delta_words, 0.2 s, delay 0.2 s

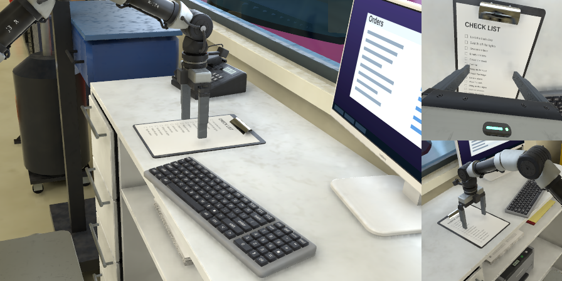R -29 546 1335, 0 100 0, 36 0 -93, 128. Camera 580, 1 41 91, 100 -3 0

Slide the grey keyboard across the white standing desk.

R left 2 up 33 near 89 ccw 3
